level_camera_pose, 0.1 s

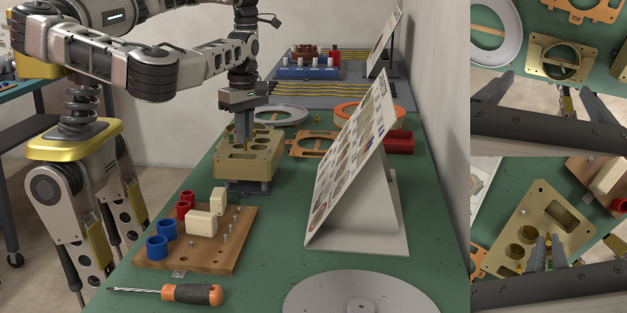R 8 396 1159, 0 100 0, -78 0 -63, 11. L 26 316 1524, 1 100 0, -22 0 -98, 110. Base. Camera 529, -1 36 93, 100 4 0
R502599540500600500422500437011 L507579631501600500478500402110 B500500500

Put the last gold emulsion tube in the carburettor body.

R502600540500600500422500437009
